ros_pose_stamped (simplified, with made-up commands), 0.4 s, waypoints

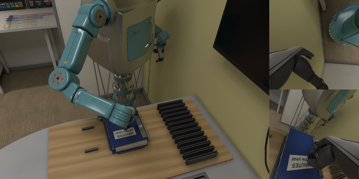R 340 -352 863, -3 3 -100, -37 93 4, 18, tips 15 30 124, 24 63 125, 6 62 125. L 15 318 785, -80 14 -59, -60 -29 75, 96, tips 15 12 123, 21 -106 124, 4 -106 125. Base. Camera 729 -795 1592, -47 59 -66, 77 63 2
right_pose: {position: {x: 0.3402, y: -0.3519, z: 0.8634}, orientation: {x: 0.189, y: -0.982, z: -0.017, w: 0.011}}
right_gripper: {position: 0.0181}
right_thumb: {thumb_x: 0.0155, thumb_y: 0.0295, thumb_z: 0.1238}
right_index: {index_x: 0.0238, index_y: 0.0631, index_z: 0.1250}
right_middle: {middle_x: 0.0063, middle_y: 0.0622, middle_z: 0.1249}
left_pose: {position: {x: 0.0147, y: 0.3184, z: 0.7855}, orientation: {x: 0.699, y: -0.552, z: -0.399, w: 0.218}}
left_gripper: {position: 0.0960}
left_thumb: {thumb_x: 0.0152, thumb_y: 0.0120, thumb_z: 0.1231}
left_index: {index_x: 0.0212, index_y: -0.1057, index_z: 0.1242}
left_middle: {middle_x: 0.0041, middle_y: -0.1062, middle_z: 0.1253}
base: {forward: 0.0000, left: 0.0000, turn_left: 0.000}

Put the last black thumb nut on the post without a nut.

right_pose: {position: {x: 0.3709, y: -0.2998, z: 0.8641}, orientation: {x: 0.256, y: -0.967, z: -0.004, w: 0.000}}
right_gripper: {position: 0.0035}
right_thumb: {thumb_x: 0.0162, thumb_y: 0.0395, thumb_z: 0.1213}
right_index: {index_x: 0.0228, index_y: 0.0576, index_z: 0.1233}
right_middle: {middle_x: 0.0061, middle_y: 0.0583, middle_z: 0.1235}
left_pose: {position: {x: 0.0147, y: 0.3184, z: 0.7854}, orientation: {x: 0.699, y: -0.553, z: -0.398, w: 0.217}}
